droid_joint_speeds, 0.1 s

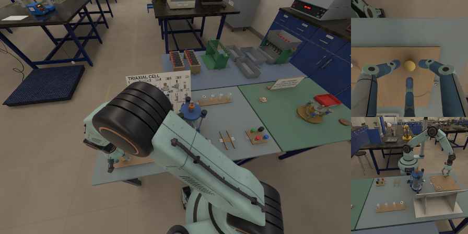R joints -57 45 94 -7 38 3, 277 463 46, -1 0 -100, 50 87 0, 46, tips 0 -31 147, 27 16 146, -27 15 146. Torso joints 304. Base. Camera 41 198 718, 56 -9 -82, -16 -99 0

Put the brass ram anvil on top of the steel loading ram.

[0.00, 0.05, -0.01, -0.01, -0.04, 0.01, 0.68, 0.000, 0.000, 0.000, 0.000, 0.000, 0.000, 0.000, 0.000, 0.000, 0.000, 0.000, 0.000, 0.00]
